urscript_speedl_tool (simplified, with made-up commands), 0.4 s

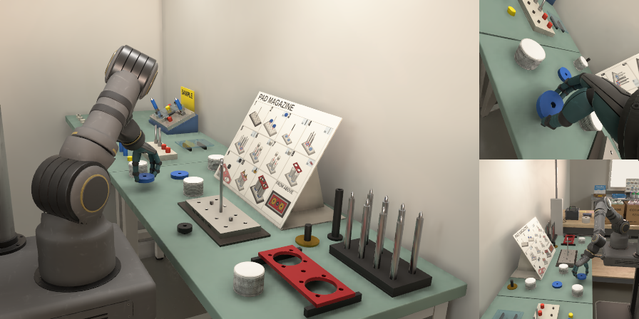R -256 448 1309, 0 100 0, 59 0 80, 47, tips 13 6 105, 20 66 105, 5 65 105. Base. Camera 1340, 1 29 96, 100 -3 0

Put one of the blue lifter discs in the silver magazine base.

speedl(in_tool([-0.210, -0.045, -0.029, 0.00, -0.01, 0.25]), a=5)
rq_move(152)
set_thumb([0.000, 0.000, 0.000])
set_index([0.000, 0.000, 0.000])
set_middle([0.000, 0.000, 0.000])
set_base([0.000, 0.000, 0.000])
